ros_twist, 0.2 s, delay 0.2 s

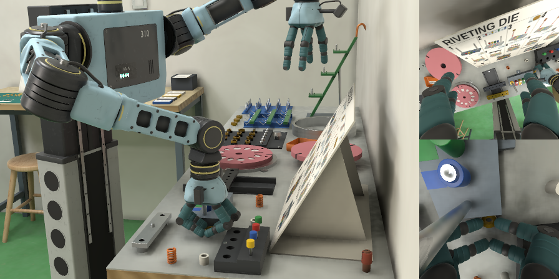R 425 -159 818, 0 0 -100, 97 25 1, 14, tips 19 -15 109, 19 15 109, -19 7 109, -19 -8 109. L 508 150 1149, 0 0 -100, 0 -100 0, 112, tips 19 66 131, 19 -66 131, -19 -66 131, -19 66 131. Base. Camera 1009 -1029 1302, -53 81 -25, 84 54 -4

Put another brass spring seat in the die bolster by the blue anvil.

right_twist: {linear: {x: -0.001, y: -0.002, z: 0.040}, angular: {x: 0.00, y: 0.00, z: 0.00}}
right_gripper: {position: 0.000}
right_thumb: {thumb_x: 0.000, thumb_y: 0.005, thumb_z: -0.003}
right_index: {index_x: 0.000, index_y: -0.007, index_z: -0.004}
right_middle: {middle_x: 0.000, middle_y: -0.006, middle_z: -0.005}
right_ring: {ring_x: 0.000, ring_y: 0.000, ring_z: 0.000}
left_twist: {linear: {x: 0.000, y: 0.000, z: 0.000}, angular: {x: 0.00, y: 0.00, z: 0.00}}
left_gripper: {position: 0.112}
left_thumb: {thumb_x: 0.000, thumb_y: 0.000, thumb_z: 0.000}
left_index: {index_x: 0.000, index_y: 0.000, index_z: 0.000}
left_middle: {middle_x: 0.000, middle_y: 0.000, middle_z: 0.000}
left_ring: {ring_x: 0.000, ring_y: 0.000, ring_z: 0.000}
cmd_vel: {linear: {x: 0.000, y: 0.000}, angular: {z: 0.00}}
